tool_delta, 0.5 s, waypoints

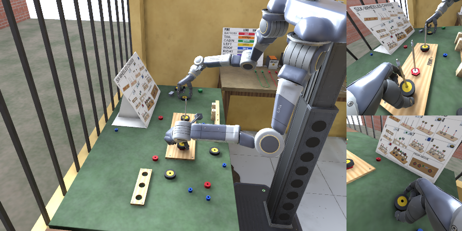R 81 760 1425, 4 91 -42, -99 -3 -16, 34, tips 16 12 125, 15 78 126, 6 43 74, -10 40 66, -22 39 59. L 47 737 930, 31 91 28, 63 3 -77, 41, tips 16 -7 125, 15 -83 126, 6 -44 67, -10 -41 59, -22 -40 53. Base. Camera 776, 1 53 85, 100 -1 0

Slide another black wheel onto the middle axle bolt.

R500500501500500500481t500506500i501491499m500500500r500500500l500500500 L500500500500500500499t499498500i500498500m500500507r500501506l500501506 B500500500
